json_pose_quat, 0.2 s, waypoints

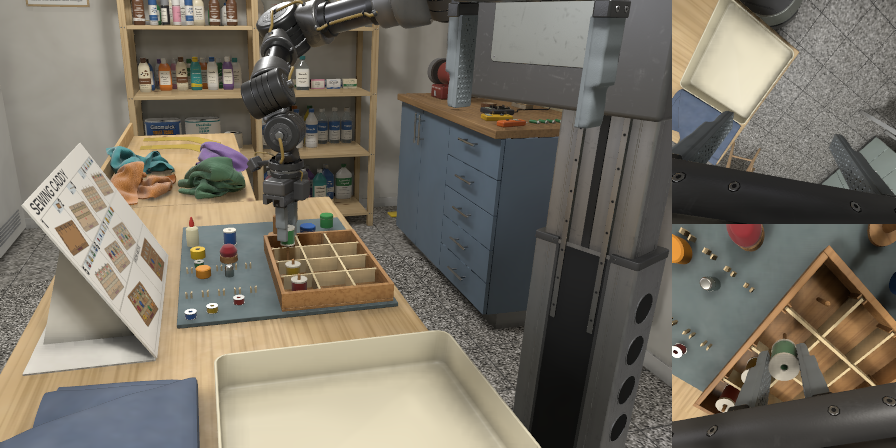R 341 -417 91, 0 0 -100, -86 -51 0, 29. L 538 245 446, 0 0 -100, 0 100 0, 110. Base. Camera 928 524 505, -57 -75 -34, -80 60 1
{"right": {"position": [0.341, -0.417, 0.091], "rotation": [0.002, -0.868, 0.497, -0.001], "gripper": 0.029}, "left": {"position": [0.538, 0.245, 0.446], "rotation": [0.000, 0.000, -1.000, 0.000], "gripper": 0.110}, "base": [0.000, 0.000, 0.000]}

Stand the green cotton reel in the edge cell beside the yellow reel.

{"right": {"position": [0.341, -0.418, 0.084], "gripper": 0.000}}
